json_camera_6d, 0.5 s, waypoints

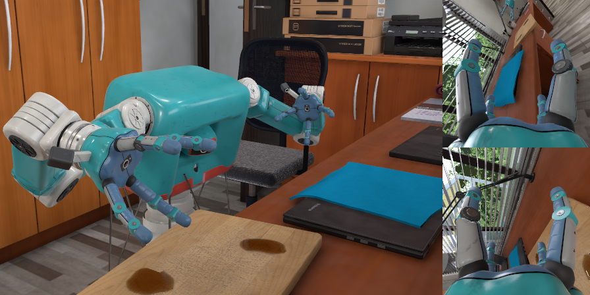R -52 46 593, 88 35 -32, 3 65 76, 126, tips 0 -73 123, 72 0 123, 0 72 123, -72 0 123. L 225 -84 1361, -27 35 -90, -95 6 31, 126, tips 0 73 123, 73 0 123, 0 -73 123, -73 0 123. Camera 399, 0 -96 -27
{"right": {"position": [-0.052, 0.046, 0.593], "rotation": [-0.475, 0.680, -0.559, 0.027, 0.646, 0.763], "gripper": 0.126, "thumb": [0.000, -0.073, 0.123], "index": [0.072, 0.000, 0.123], "middle": [0.000, 0.072, 0.123], "ring": [-0.072, 0.000, 0.123]}, "left": {"position": [0.225, -0.084, 1.361], "rotation": [-0.160, -0.936, -0.313, -0.950, 0.059, 0.307], "gripper": 0.126, "thumb": [0.000, 0.073, 0.123], "index": [0.073, 0.000, 0.123], "middle": [0.000, -0.073, 0.123], "ring": [-0.073, 0.000, 0.123]}}

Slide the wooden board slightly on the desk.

{"right": {"position": [-0.113, 0.126, 0.577], "rotation": [-0.652, 0.322, -0.686, -0.384, 0.641, 0.665], "gripper": 0.126, "thumb": [0.000, -0.073, 0.123], "index": [0.072, 0.000, 0.123], "middle": [0.000, 0.072, 0.123], "ring": [-0.072, 0.000, 0.123]}, "left": {"position": [0.225, -0.084, 1.361], "rotation": [-0.160, -0.936, -0.313, -0.950, 0.059, 0.307], "gripper": 0.126, "thumb": [0.000, 0.073, 0.123], "index": [0.073, 0.000, 0.123], "middle": [0.000, -0.073, 0.123], "ring": [-0.073, 0.000, 0.123]}}
